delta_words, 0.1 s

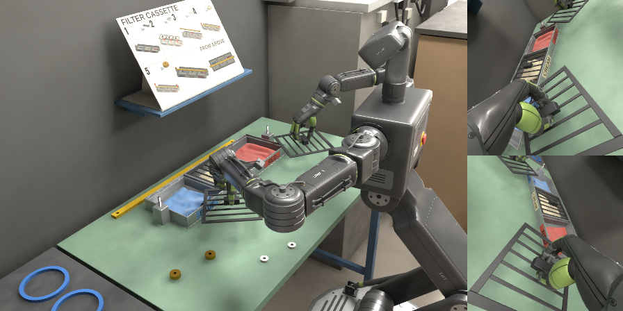R 235 826 1629, 0 100 0, -96 0 -26, 19, tips 15 32 124, 23 65 125, 6 65 124, -10 43 56, -22 42 51. L -46 826 1230, 0 100 0, 1 0 -100, 18, tips 15 -31 124, 23 -64 125, 7 -64 125, -10 -42 56, -22 -42 51. Base. Camera 915, -2 48 88, 100 5 0

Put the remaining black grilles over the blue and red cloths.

R left 19 near 10 ccw 8 close 15t500507499i500497499m500497499r500500500l501499501 L left 11 away 7 cw 8 close 15t500493498i499504499m500503499r500500501l501501501 B500500500
